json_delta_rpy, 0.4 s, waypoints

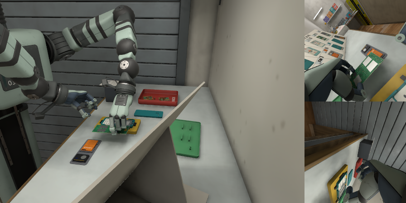R 333 86 55, 74 21 -64, -28 96 -1, 28, tips 13 11 90, 13 67 92, 5 37 62, -8 34 55. L 461 42 40, -2 -2 -100, -29 96 -1, 22, tips 13 -16 91, 14 -62 92, 6 -38 54, -8 -36 48. Base. Camera 773 -390 376, -37 83 -41, 91 41 1

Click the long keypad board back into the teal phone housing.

{"right": {"position": {"x": 0.1, "y": -0.1, "z": 0.0}, "thumb": {"thumb_x": 0.3, "thumb_y": -0.5, "thumb_z": -0.2}, "index": {"index_x": 0.0, "index_y": 0.2, "index_z": 0.0}, "middle": {"middle_x": 0.0, "middle_y": -0.2, "middle_z": -0.4}, "ring": {"ring_x": 0.0, "ring_y": 0.0, "ring_z": 0.1}}, "left": {"position": {"x": -25.7, "y": 73.6, "z": -6.6}, "rotation": {"roll": 0.8, "pitch": -1.4, "yaw": 0.0}, "grip": 0.09, "thumb": {"thumb_x": 0.6, "thumb_y": -3.2, "thumb_z": -0.6}, "index": {"index_x": 0.5, "index_y": 4.9, "index_z": -1.3}, "middle": {"middle_x": 0.0, "middle_y": -0.1, "middle_z": 0.0}, "ring": {"ring_x": 0.0, "ring_y": 0.0, "ring_z": -0.1}}, "base": {"forward": -0.2, "left": -0.2, "turn_left": 0.0}}
